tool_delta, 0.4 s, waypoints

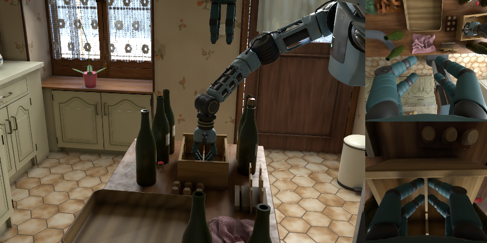R 87 628 1313, -2 100 3, -100 -2 8, 3, tips 19 -10 130, 19 9 131, -19 10 131, -19 -9 131. L 100 126 970, 0 100 0, 18 0 98, 33, tips 19 24 131, 19 -24 131, -19 -24 131, -19 24 131. Base. Camera 724, 0 34 94, 100 -1 0

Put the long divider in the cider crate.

R501500502500500500508t500497500i500505500m500505500r500495500 L501500500500500500501t500500500i500500500m500500500r500500500 B500500500
